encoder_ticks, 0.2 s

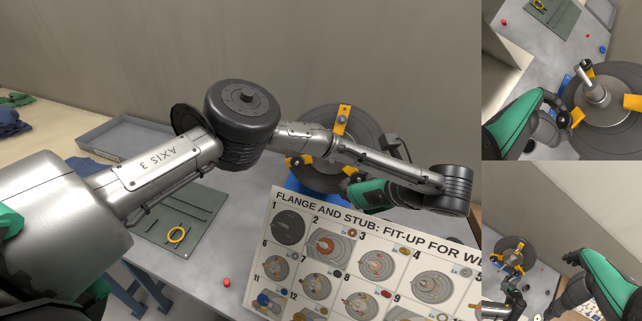R joints 126 35 -72 81 -95 105 -135, 473 -150 594, 0 0 -100, 100 0 0, 96, tips 15 -12 123, 21 106 124, 4 106 125, -13 107 122, -28 104 102. L joints 93 -9 -109 68 62 -91 -126, 553 -70 181, 90 0 -43, 33 -65 68, 31, tips 16 -23 124, 23 -69 125, 6 -70 125, -10 -43 56, -22 -42 51. Torso joints 365. Base. Head 26 39. Camera 88 37 566, 68 33 -65, 43 -90 -1
3478,2451,1225,2969,968,3248,507,96,15,-12,123,21,106,124,4,106,125,-13,107,122,-28,104,102,3107,1943,804,2823,2751,1013,618,31,16,-23,124,23,-69,125,6,-70,125,-10,-43,56,-22,-42,51,365,0,0,2048,2339,2494

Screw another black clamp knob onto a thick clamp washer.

3476,2451,1224,2971,968,3247,508,96,15,-12,123,21,106,124,4,106,125,-13,107,122,-28,104,102,3070,1904,799,2779,2669,940,499,17,17,-49,116,22,-56,121,6,-58,120,-11,-43,55,-21,-41,52,366,0,0,2048,2339,2494
